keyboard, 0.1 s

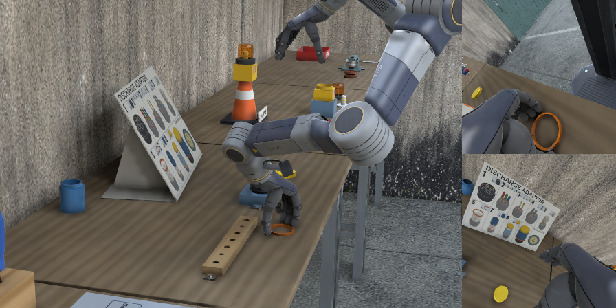R 183 303 1983, 0 100 0, -90 0 43, 96, tips 15 -12 123, 21 106 124, 4 106 125, -13 107 122, -28 104 102. L 119 620 1605, 0 100 1, -71 1 -70, 67, tips 15 -6 124, 21 -87 125, 4 -87 125, -12 -88 122, -28 -90 109. Base. Camera 1494, 0 27 96, 100 -1 0

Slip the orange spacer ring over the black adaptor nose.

-
